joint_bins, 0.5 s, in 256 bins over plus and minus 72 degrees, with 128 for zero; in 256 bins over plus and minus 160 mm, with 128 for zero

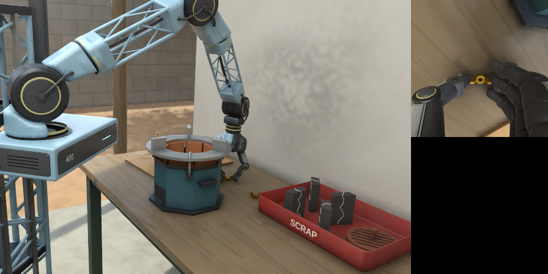R joints -41 56 19 92 -23 38 -114, 482 580 24, -3 -1 -100, -100 -7 4, 34, tips 0 -28 175, 30 25 177, 0 29 178, -30 25 177. Torso joints 481. Base. Camera 679 -915 576, -19 95 -26, 98 21 5

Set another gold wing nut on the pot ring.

129 123 129 130 130 131 130 30 128 129 128 128 126 127 128 124 127 128 126 128 128 128 128 128
